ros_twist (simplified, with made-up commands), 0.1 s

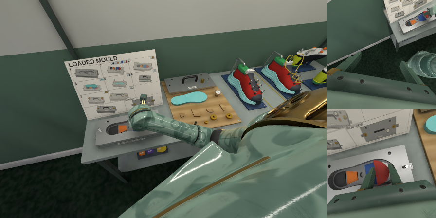R 447 -177 55, 48 -21 -85, -39 -92 1, 37. L 365 324 399, 53 -20 -83, -77 -53 -36, 110. Base. Head -37 52. Camera 109 -45 590, 49 -37 -79, -60 -80 0

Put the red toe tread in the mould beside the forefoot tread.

right_twist: {linear: {x: -0.005, y: 0.002, z: -0.016}, angular: {x: 0.00, y: 0.00, z: 0.00}}
right_gripper: {position: 0.027}
left_twist: {linear: {x: 0.000, y: 0.000, z: 0.000}, angular: {x: 0.00, y: 0.00, z: 0.00}}
left_gripper: {position: 0.110}
cmd_vel: {linear: {x: 0.000, y: 0.000}, angular: {z: 0.00}}
head: {pan: 0.00, tilt: 0.00}
